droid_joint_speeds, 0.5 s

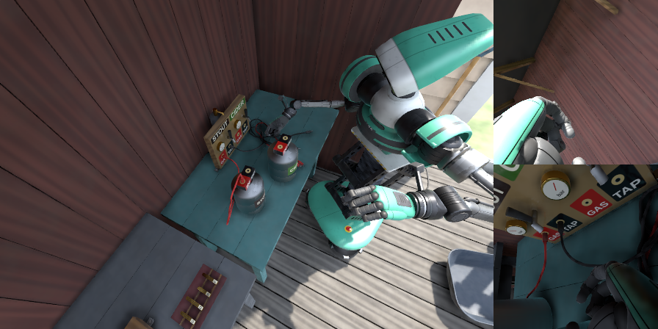R joints -23 17 27 122 66 -51 72, 430 -312 912, 59 80 -13, 59 -54 -60, 14, tips 17 27 106, 17 67 108, 6 44 74, -10 40 66, -21 39 60. L joints 99 99 -65 119 93 -23 10, 497 336 1339, 78 -27 -57, -53 19 -82, 14, tips 17 -27 106, 17 -68 107, 7 -44 74, -10 -40 66, -22 -39 59. Torso joints 285. Base. Camera 748 513 1898, -11 -58 -81, -94 33 -11

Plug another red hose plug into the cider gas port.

[-0.27, 0.21, 0.16, -0.09, 0.49, -0.03, -1.41, 0.86, 0.000, 0.000, 0.000, 0.000, 0.000, 0.000, 0.000, 0.000, 0.000, 0.000, 0.000, 0.000, 0.000, 0.000, 0.000, 0.00, 0.00, 0.00, 0.00, 0.00, 0.00, 0.00, 0.85, 0.000, 0.000, 0.000, 0.000, 0.000, 0.000, 0.000, 0.000, 0.000, 0.000, 0.000, 0.000, 0.000, 0.000, 0.000, 0.000, 0.000, 0.000, 0.000]
